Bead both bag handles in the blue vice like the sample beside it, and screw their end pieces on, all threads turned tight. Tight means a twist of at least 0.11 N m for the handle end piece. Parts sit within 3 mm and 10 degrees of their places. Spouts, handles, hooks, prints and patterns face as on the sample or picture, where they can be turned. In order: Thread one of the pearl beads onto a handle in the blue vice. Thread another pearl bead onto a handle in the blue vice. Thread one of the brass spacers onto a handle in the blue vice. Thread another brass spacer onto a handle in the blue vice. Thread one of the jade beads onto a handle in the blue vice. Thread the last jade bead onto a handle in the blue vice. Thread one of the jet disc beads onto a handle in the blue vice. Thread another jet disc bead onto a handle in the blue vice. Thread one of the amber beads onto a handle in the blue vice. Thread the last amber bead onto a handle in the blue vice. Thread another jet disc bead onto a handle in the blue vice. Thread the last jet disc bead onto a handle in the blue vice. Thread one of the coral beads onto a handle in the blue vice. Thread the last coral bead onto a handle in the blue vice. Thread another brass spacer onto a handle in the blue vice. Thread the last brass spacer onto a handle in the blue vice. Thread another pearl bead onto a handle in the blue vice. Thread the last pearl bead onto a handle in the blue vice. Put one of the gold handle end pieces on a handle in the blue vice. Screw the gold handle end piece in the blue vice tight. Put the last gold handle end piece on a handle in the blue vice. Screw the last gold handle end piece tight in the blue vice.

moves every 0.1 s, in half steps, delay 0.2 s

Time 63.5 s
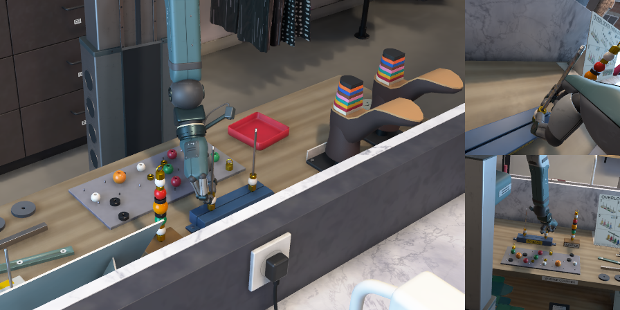C533 R494750593534594494483500401007t517531606i518561608m507545563e470620656

Ri499503500m500500506
Rt500501501i500501502m500499505
Rt500496507i498507509
Rt501482516i498521516m500499503
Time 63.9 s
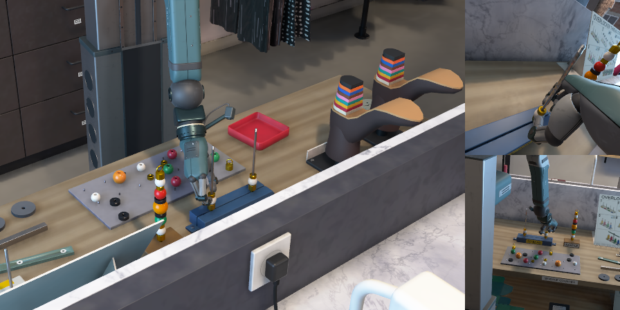C533 R494750593534594494483500401015t517526606i517568608m507544569e470620656

Rt499471516i498528513m500500502
Rt500470509i500527505m500501502
Rt498480501
Rt498491499i501507499
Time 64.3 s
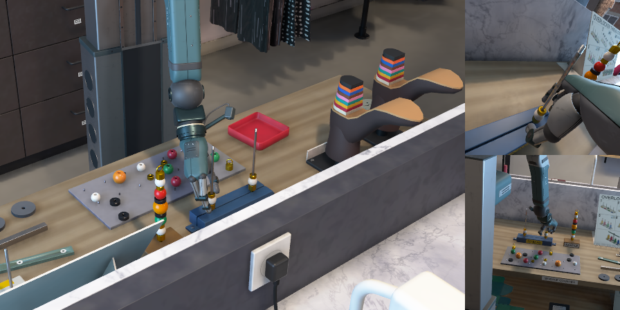C533 R494750593534594494483500401051t517503624i514595625m507543573e470620656

Rt498496499
hold
R496496502
R486492504500502500500
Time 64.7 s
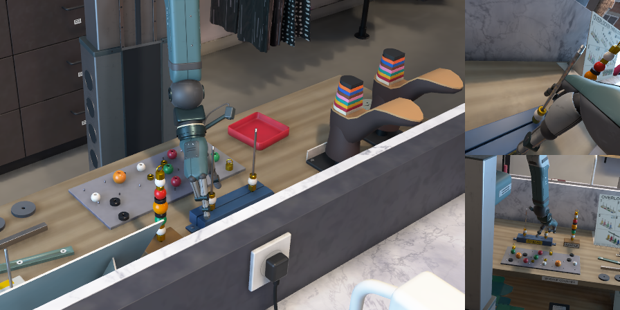C533 R494750593534594494483500401071t516489623i515606624m507544574e470620656

R474486509500502502500t500510501i500484502
R463482519498498506500t500512501i500482502
R465480537494488514500t500512501i500485501
R480488561487472524500t500509501i500489500
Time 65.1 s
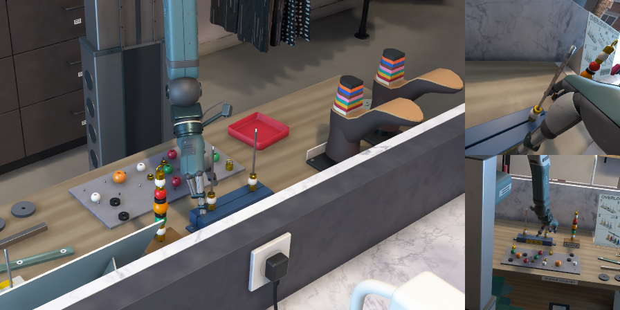C533 R490748594533594494482499402063t515492624i515596625m507544574e467616655

R498494576483458532500t500504499i500489500
R510500580481450537500t500503498i500489500
R516504576481448539500t500507499i500490500
R520506573481448539500t500510500i500494500
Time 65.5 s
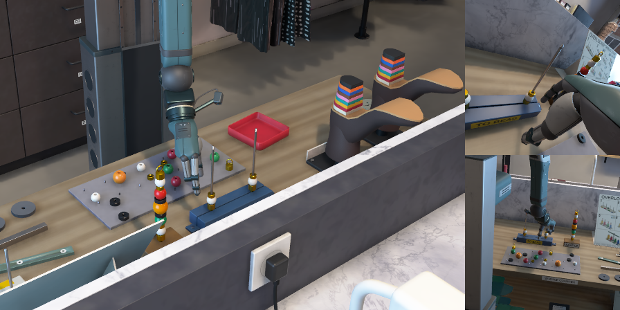C533 R486745607516598489506488401043t515504625i515580626m507544574e469611656

R520508569479446541500t500511500i500496500
R522510569477446541500t500511500
R522510569477448539500t500501500i500498500
R520508569475450539500t500502500i500495499m500500499
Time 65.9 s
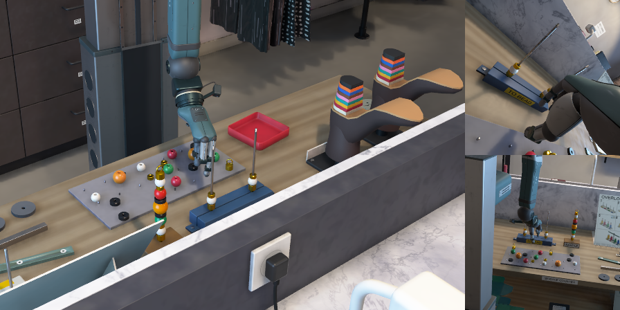C533 R488747622493597475548481414028t516515625i516572626m507544574e476613658

R520510571475450539500t500503500i499500500m499500500
R520512575473448539500t500505500
R518512577473450535500i500499500
R516510576475456531500t499503500i500501500
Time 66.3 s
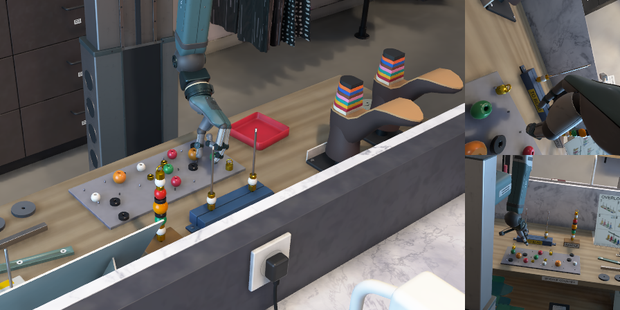C533 R492748636480586452581487443023t516519625i515570625m506544574e485619661

R512506566479464523500
R507504548488476516500
R503504528494486508500
R502502512
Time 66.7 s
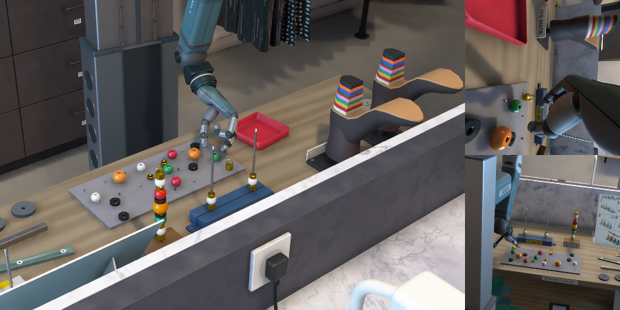C533 R495749650481572433596498471020t515522625i515571626m506544574e492626666

hold
R500500500500500500500
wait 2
R500508500
R498520498
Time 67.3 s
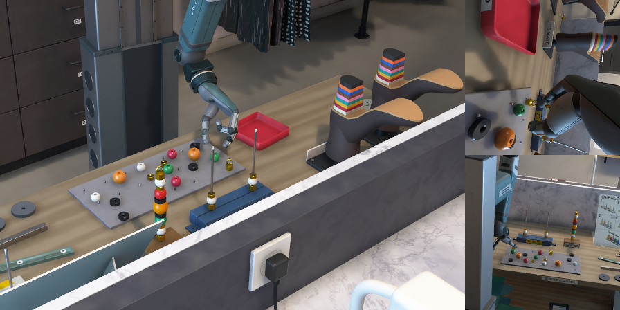C533 R495750653482570431597500475020t515523625i515571626m506544574e492627667

R498534498
R498542498t500506500i500494500
R500538500
R500526500t500506500i500494500
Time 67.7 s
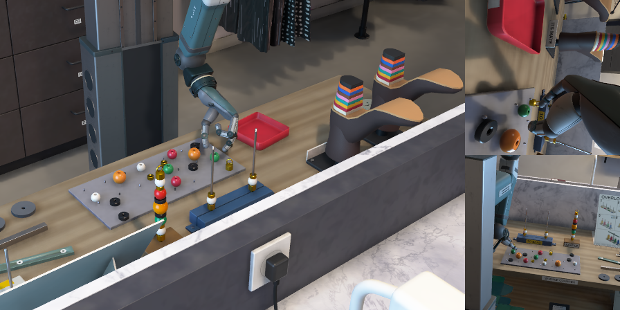C533 R495754652482570431597500474020t515523625i515571626m506544574e492631668

R500512500t500505500i500494500
Rt500505500i500494500
Rt501503499i501495499
R500500500t501508497i501491497m501500498
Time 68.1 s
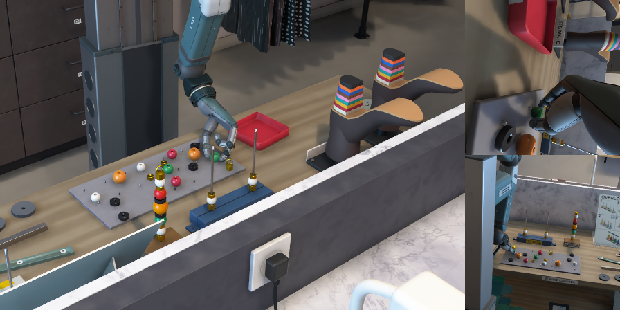C533 R495760652482570431597500474010t515529625i515565626m506544574e491636669

R500498500t502513495i502487495m501500497
R500488500t502514496m500500497
R500474498t502515496i502487496m500500497
R504450490m500500497
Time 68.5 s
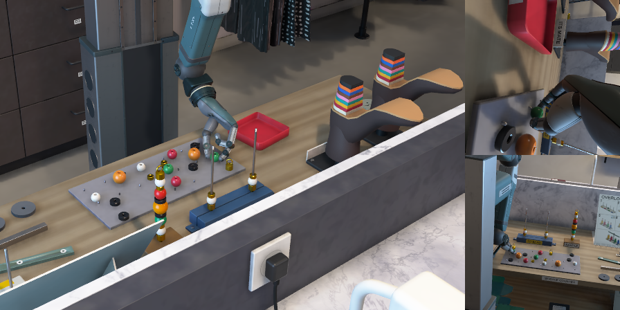C533 R495759652482570431597500474009t515529624i515563625m507544572e491635669

R511430480m500500497
R519414467
R523408457500500500500i502486496m500500497
R527410449
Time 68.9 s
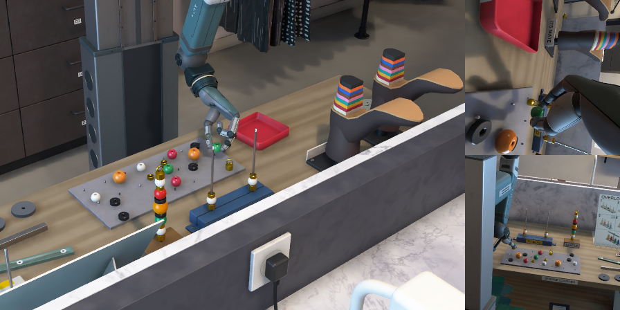C533 R497747649482570431597500474009t515530624i515563625m506544568e493621666

R532414443m500500497
R534416437
R536418435t501513496m500501497
R538424431
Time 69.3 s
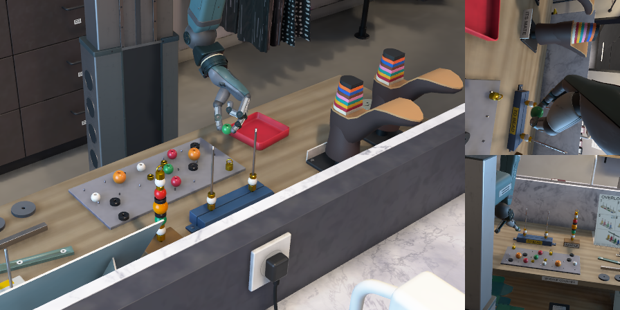C533 R503728638481570431597500474009t515530624i515563626m507544565e492599666

R540432429500502500500
R540448427
R538464433
R529482449
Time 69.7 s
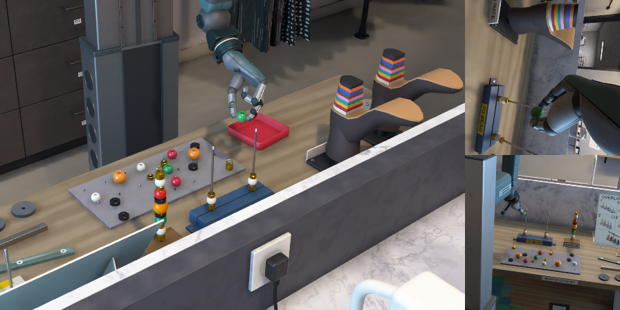C533 R511713623481570431596500474009t515530624i515563626m507545563e490584669

R519494469
R510500486
R504500496
hold
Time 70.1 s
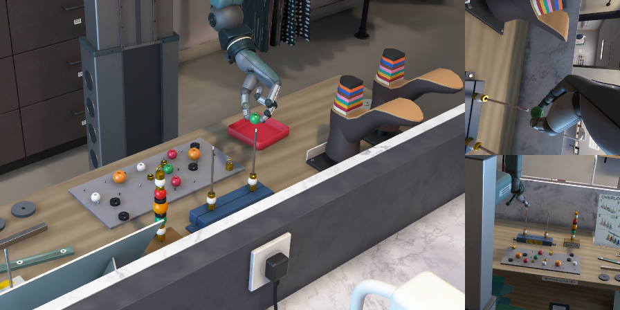C533 R517709614481570431596500473009t515530624i515563626m507545563e490583669

hold
hold
R500508500
R498514500
R498520500
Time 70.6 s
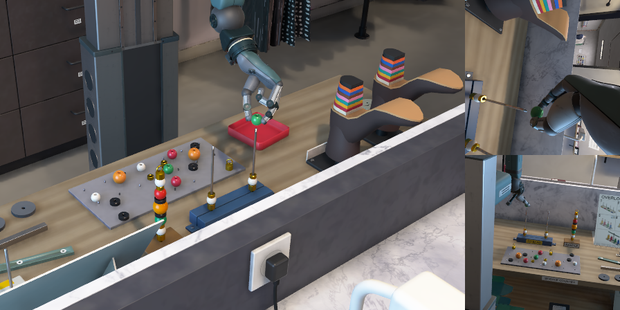C533 R517710614481570431596500473009t515530624i515563626m507545563e490584669

R498524500
R500536500
R500554500
R500574500
